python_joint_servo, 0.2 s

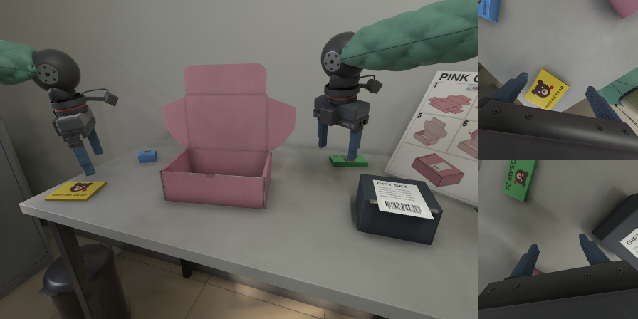R joints 92 49 -102 101 78 -75 97, 829 -277 107, 18 -6 -98, -67 -74 -8, 76. L joints 95 62 -108 121 80 -71 5, 669 298 93, 11 -5 -99, -82 -57 -6, 110. Torso joints 661. Base. Camera 224 -213 321, 88 27 -39, 28 -96 -3
right.servo_j([1.599, 0.858, -1.783, 1.765, 1.362, -1.313, 1.694])
right.gripper.move(0.076)
left.servo_j([1.656, 1.084, -1.891, 2.106, 1.401, -1.237, 0.079])
left.gripper.move(0.110)
torso.move(0.661)
base.move(0.000, 0.000, 0.000)

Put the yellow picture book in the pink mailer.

right.servo_j([1.587, 0.787, -1.769, 1.567, 1.450, -1.336, 1.778])
right.gripper.move(0.088)
left.servo_j([1.690, 1.137, -1.943, 2.071, 1.473, -1.289, -0.335])
torso.move(0.658)
base.move(0.000, 0.000, -0.001)
